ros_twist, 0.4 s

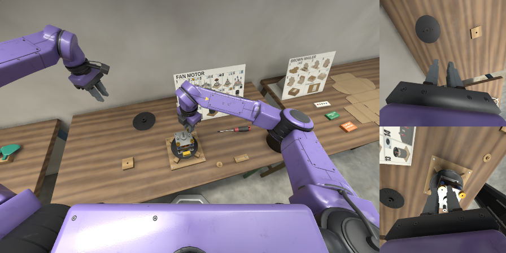R 451 4 187, 0 0 -100, -71 -71 0, 23. L 535 376 307, 0 -1 -100, -97 26 0, 23. Base. Head 0 57. Camera 120 0 714, 54 0 -84, 0 -100 0

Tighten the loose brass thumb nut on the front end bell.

right_twist: {linear: {x: 0.001, y: 0.001, z: 0.002}, angular: {x: 0.02, y: 0.00, z: 2.19}}
right_gripper: {position: 0.023}
left_twist: {linear: {x: 0.000, y: 0.000, z: 0.000}, angular: {x: 0.00, y: 0.00, z: 0.00}}
left_gripper: {position: 0.023}
cmd_vel: {linear: {x: 0.000, y: 0.000}, angular: {z: 0.000}}
head: {pan: 0.00, tilt: 0.00}
